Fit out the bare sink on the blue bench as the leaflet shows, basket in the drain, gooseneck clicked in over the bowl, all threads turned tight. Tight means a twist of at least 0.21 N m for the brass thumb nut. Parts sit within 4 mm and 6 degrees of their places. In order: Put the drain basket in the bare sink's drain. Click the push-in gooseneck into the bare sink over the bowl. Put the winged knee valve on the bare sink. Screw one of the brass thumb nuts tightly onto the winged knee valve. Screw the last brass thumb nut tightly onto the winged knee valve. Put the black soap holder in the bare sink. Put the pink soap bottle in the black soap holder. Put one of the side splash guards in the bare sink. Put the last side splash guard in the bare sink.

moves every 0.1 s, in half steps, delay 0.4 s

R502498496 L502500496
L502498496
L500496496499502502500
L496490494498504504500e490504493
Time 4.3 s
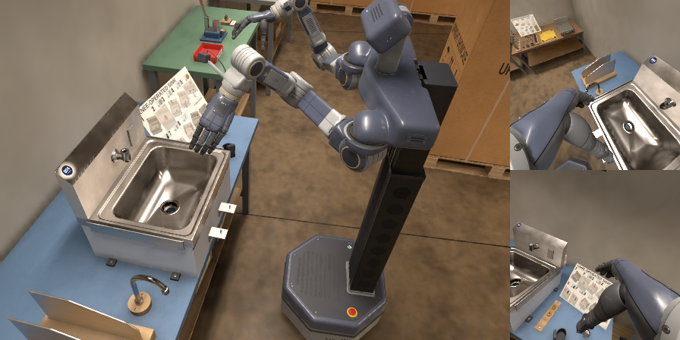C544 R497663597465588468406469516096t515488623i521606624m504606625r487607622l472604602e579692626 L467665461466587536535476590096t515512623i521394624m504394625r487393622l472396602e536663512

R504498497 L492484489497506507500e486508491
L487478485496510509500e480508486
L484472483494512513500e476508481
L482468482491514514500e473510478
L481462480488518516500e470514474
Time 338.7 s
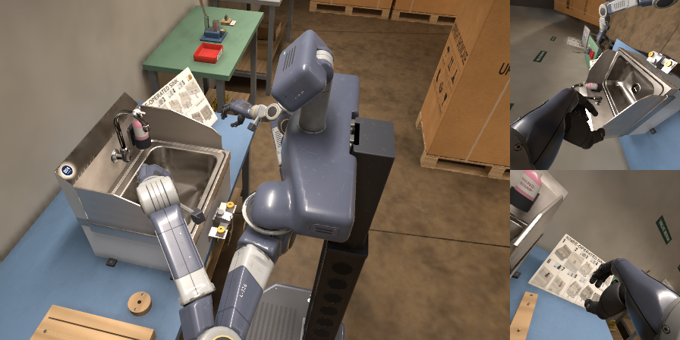C544 R477732565452582531431443544030t515524624i524569625m507569625r490540566l479539559e539744477 L439677409444580520480511403015t515474624i515432626m506457574r490460566l479461559e486668310

L514500498e506502501
Le499498502
hold
hold
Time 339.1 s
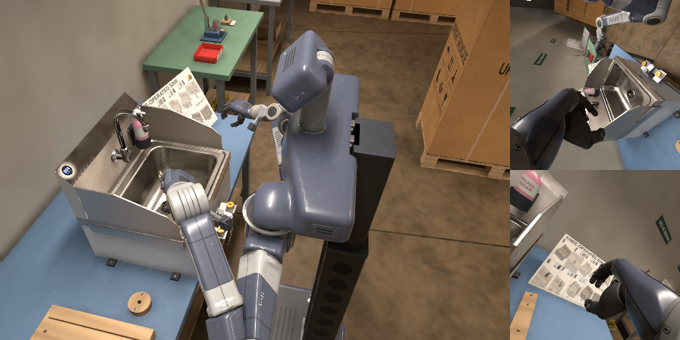C544 R478732565452582531431443544030t515524624i524569625m507569625r490540566l479539559e538744477 L452677405444580520480511403015t515474624i515432626m506457574r490460566l479461559e497672306

hold
hold
hold
hold
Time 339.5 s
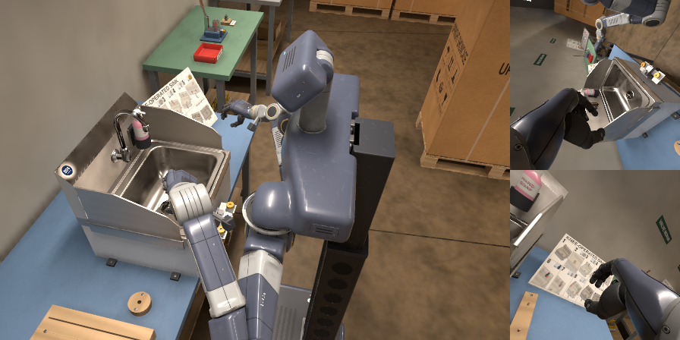C544 R477732565452582531431443544030t515524624i524569625m507569625r490540566l479539559e538744477 L453677405445581520480511403015t515474624i515432626m506457574r490460566l479461559e498672306

hold
hold
hold
hold
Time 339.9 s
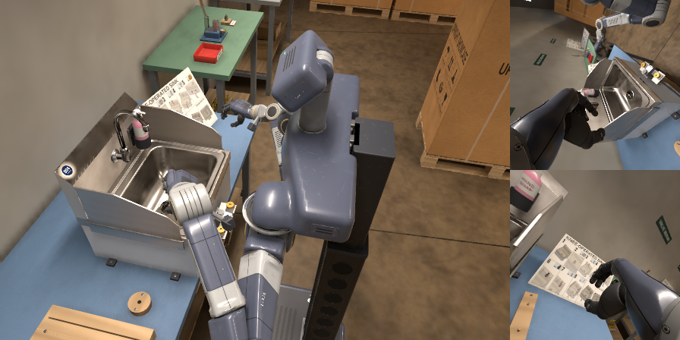C544 R477732565452582531431443544030t515524624i524569625m507569625r490540566l479539559e538744477 L453677405445581520480511403015t515474624i515432626m506457574r490460566l479461559e498672306

hold
hold
hold
hold
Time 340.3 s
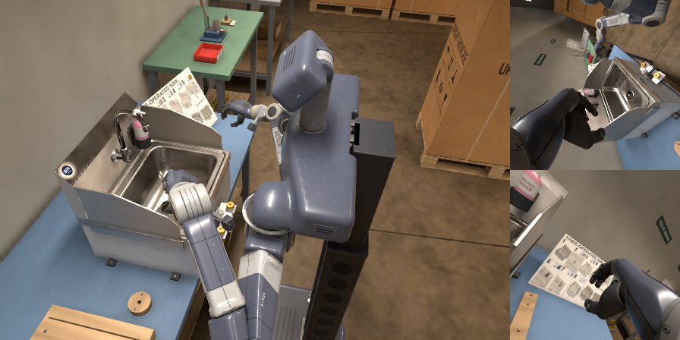C544 R477732565452582531431443544030t515524624i524569625m507569625r490540566l479539559e538744477 L453677405445581520480511403015t515474624i515432626m506457574r490460566l479461559e498672306

done
